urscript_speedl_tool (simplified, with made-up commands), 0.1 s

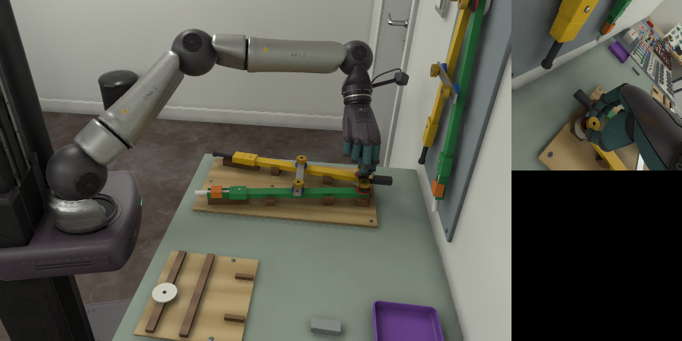R 235 529 833, -1 100 0, 6 0 -100, 16, tips 15 30 125, 24 62 126, 6 62 125, -10 40 66, -21 39 59. Base. Camera 593, 0 54 84, 100 1 0

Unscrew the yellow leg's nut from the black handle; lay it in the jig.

speedl(in_tool([-0.002, -0.010, -0.004, 0.03, 0.04, -1.72]), a=5)
rq_move(254)
set_thumb([0.000, 0.000, 0.000])
set_index([0.000, 0.000, 0.000])
set_middle([0.000, 0.000, 0.000])
set_ring([0.000, 0.000, 0.000])
set_little([0.000, 0.000, 0.000])
set_base([0.000, 0.000, 0.00])
